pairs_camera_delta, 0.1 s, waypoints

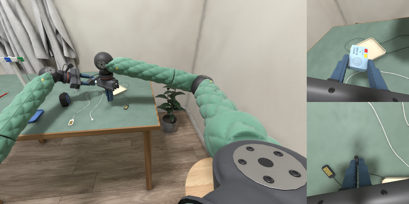R -243 -20 749, -5 82 57, -89 -29 35, 6. L -374 -131 819, 74 2 67, 32 86 -39, 39. Camera 457, 0 -83 -56

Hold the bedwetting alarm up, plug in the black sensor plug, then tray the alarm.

R: position x=-8 y=-5 z=+4 rotation rx=+0.4 ry=+8.1 rz=+9.7 grip=-5 | L: position x=+0 y=+0 z=+0 grip=-10
